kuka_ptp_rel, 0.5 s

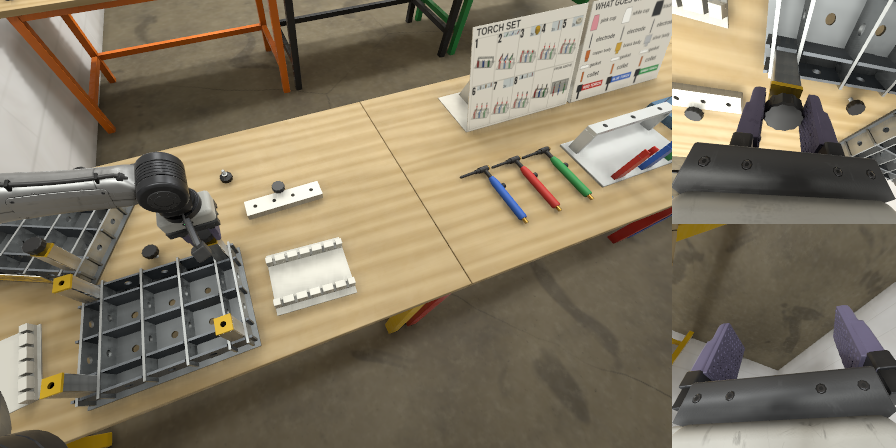R joints -33 128 14 102 119 -63 20, 480 -449 310, 0 0 -100, 0 -100 0, 94. L joints 96 79 -114 124 80 -74 -91, 379 395 165, 0 0 -100, -68 73 0, 37. Torso joints 377. Base. Head 23 60. Camera 221 26 709, 46 19 -87, 39 -92 0

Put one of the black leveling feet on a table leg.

R: PTP_REL {A1 -0.09, A2 0.04, A3 -0.03, A4 -0.02, A5 0.01, A6 0.12, A7 -0.01}
L: PTP_REL {A1 -1.60, A2 0.07, A3 1.66, A4 -0.19, A5 0.04, A6 -0.29, A7 -59.43}
L: GRIP(1.0)
